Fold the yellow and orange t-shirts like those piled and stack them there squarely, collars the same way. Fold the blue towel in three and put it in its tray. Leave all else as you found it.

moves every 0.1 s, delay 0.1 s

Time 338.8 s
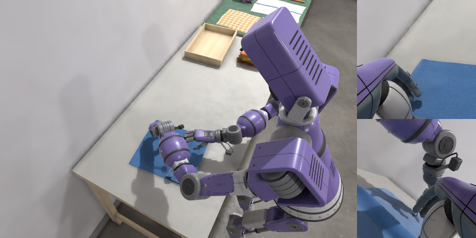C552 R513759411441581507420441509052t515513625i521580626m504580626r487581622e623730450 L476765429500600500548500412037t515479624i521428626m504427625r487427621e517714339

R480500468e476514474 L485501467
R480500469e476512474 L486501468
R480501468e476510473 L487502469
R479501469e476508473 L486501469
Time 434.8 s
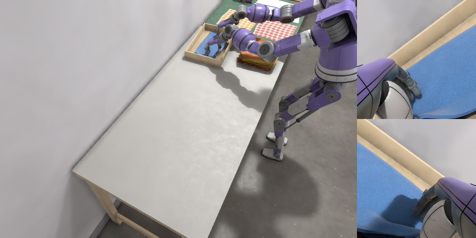C552 R583762652502600499409502542042t515518624i521575625m504576625r488576621e678711633 L562762606501600499591499458042t515482624i521425626m504425625r488424622e624709532

L500500500
hold
hold
R502500500 L502500499
R504500499 L504500498
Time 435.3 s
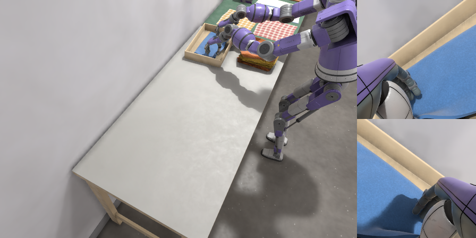C552 R583762652502600499409502542042t515518624i521575625m504576625r488576621e679711633 L562762606501600499591499458042t515482624i521425626m504425625r488424622e624709532

R506499497 L506499496
R508497496 L507497496e498502490
R508494496 L508495496
R508493496500500500500 L508492496
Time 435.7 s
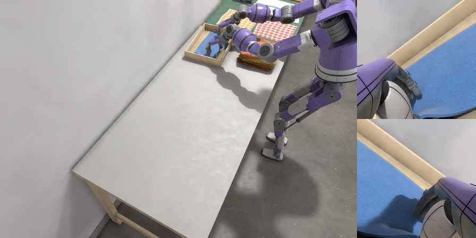C552 R586762651502600499409502542042t515518624i521575625m504576625r488576621e682713634 L565762604501600499591499458042t515482624i521425626m504425625r488424622e624710528

R507490497 L507491496
R507490497500500501500 L506490497
R506489497 L505489498501500500500
R505489497501500501500 L504488498501500501500
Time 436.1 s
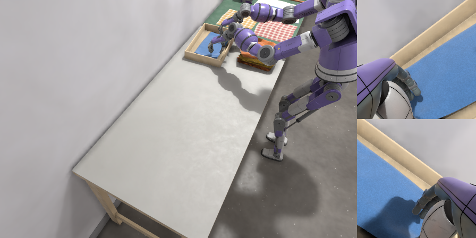C552 R589757649500600499409501542042t515518624i521575625m504576625r488576621e686715636 L568757603501600500591499458042t515482624i521425626m504425625r488424622e623711524

R504488498 L504488498
R504489498 L503489499
R503488499 L502489499
R503488499 L502488499
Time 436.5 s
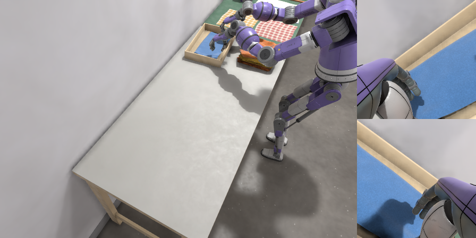C552 R591752649500600500409500542042t515518624i521575625m504576625r488576621e687715637 L569752602500600500591500458042t515482624i521425626m504425625r488424622e623711523

R502488499 L503488499
R502488499e501495506 L502487499
R502487499 L502487499
R502487499 L502487499
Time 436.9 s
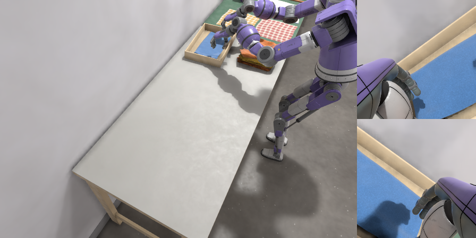C552 R592747648500600500409500542042t515518624i521575625m504576625r488576621e688713639 L570747602500600500591500458042t515482624i521425626m504425625r488424622e622710522

R501488499 L501489500
R501490500 L500490500
R500492500 L500492500
R500494500 L500494500
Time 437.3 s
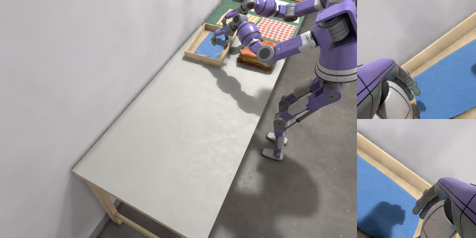C552 R592742648500600500409500542042t515518624i521575625m504576625r488576621e687712640 L571742601500600500591500458042t515482624i521425626m504425625r488424622e621709522

hold
hold
hold
R501496500t500494500i500507500m500506500r500507500 L501496499t500506500i500494500m500494500r500494500
R503491499t500488500i500512500m500512500r500512500 L503491497t500511500i500489500m500488500r500488500
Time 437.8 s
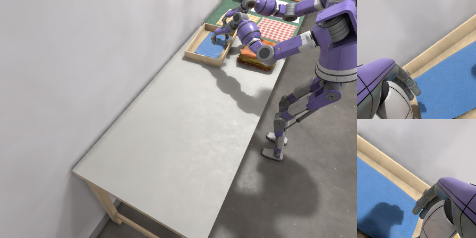C552 R592741648500600500409500542043t515518624i521575625m504576625r488576621e687712640 L571741601500600500591500458042t515482624i521424626m504425625r488424622e621708522

R506484499500501501500t500483500i500516500m500516500r500516500 L504484495500500501500t500516500i500484500m500484500r500484500
R509480499t500482500i500517500m500517500r500515500 L505480494501501501500t500518500i500483500m500483500r500483500
R511477499501500501500t500482499i500517499m500517500r500516500 L507476492501501501500t500518500i500484500m500483500r500486500
R512475498501501502500t500486499i500513499m500514500r500514500 L508475491500501501500t500515499i500489500m500485500r500488500
